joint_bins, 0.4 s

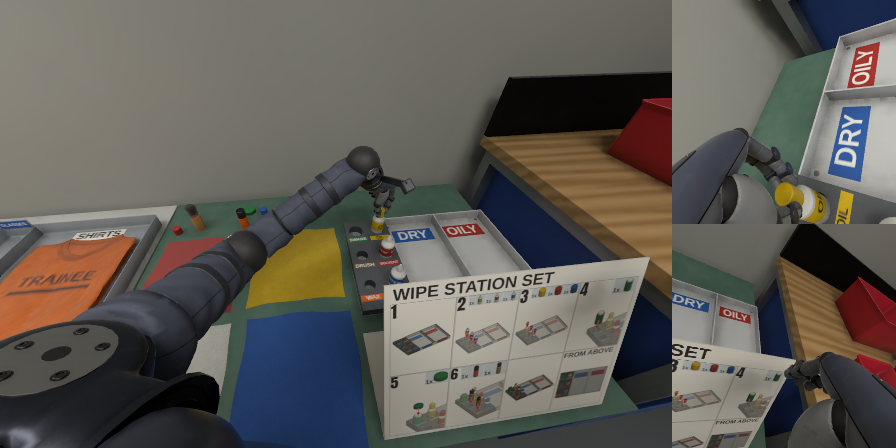R joints 110 78 -69 133 -89 95 -125, 390 -290 332, 0 0 -100, 100 0 0, 96, tips 15 -12 123, 21 106 124, 4 106 125, -13 107 122, -28 104 102. L joints 55 21 -40 84 34 -81 22, 666 129 107, 0 0 -100, -97 23 0, 14, tips 15 -30 124, 23 -58 126, 6 -61 125, -10 -43 56, -22 -42 51. Torso joints 670. Base. Head 24 44. Camera 125 33 565, 66 29 -69, 41 -91 0

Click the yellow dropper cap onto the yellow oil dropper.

128 128 128 128 128 128 128 255 128 128 128 128 128 128 128 128 128 128 128 128 128 128 128 127 128 128 128 128 129 128 0 128 128 128 128 128 128 128 128 128 128 128 128 128 128 128 128 128 128 128 128 128
